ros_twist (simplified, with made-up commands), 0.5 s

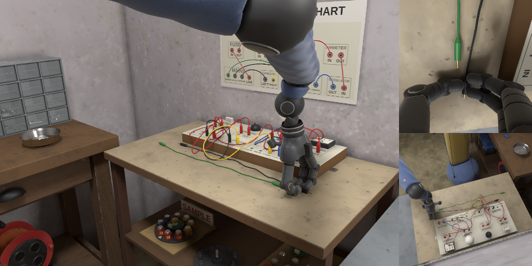R 791 -580 4, 11 -13 -99, 98 -15 12, 4, tips 0 -15 158, 15 11 160, -15 12 160. Base. Camera -93 -909 496, 75 58 -32, 60 -80 -4

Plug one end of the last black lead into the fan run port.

twist: {linear: {x: -0.001, y: 0.000, z: 0.035}, angular: {x: 0.00, y: 0.00, z: 0.00}}
gripper: {position: 0.000}
thumb: {thumb_x: 0.000, thumb_y: 0.000, thumb_z: 0.000}
index: {index_x: 0.000, index_y: 0.000, index_z: 0.000}
middle: {middle_x: 0.000, middle_y: 0.000, middle_z: 0.000}
cmd_vel: {linear: {x: 0.000, y: 0.000}, angular: {z: 0.000}}
